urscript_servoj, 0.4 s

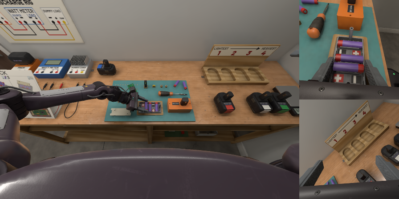R joints 149 -6 96 130 73 -8 4, 400 -516 1286, 80 -21 -56, -49 -77 -41, 110. L joints 68 47 -103 96 -25 19 -133, 452 22 928, 0 -79 -62, -100 0 0, 64. Torso joints 831. Base. Head 0 58. Camera 124 -1 1528, 53 0 -85, 0 -100 0
servoj([2.5994, -0.0964, 1.6732, 2.2669, 1.2785, -0.1357, 0.0775]) # right
rq_move(0) # right
servoj([1.1935, 0.8182, -1.8007, 1.6816, -0.4299, 0.3305, -2.3133]) # left
rq_move(107) # left
set_torso([0.831])
set_base([0.000, 0.000, 0.0000])
set_head([-0.0031, 1.0121])

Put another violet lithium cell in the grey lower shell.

servoj([1.1873, 0.8123, -1.8028, 1.6716, -0.4257, 0.3324, -2.3175]) # left
rq_move(72) # left
set_base([0.000, 0.000, -0.0004])
set_head([-0.0057, 1.0112])
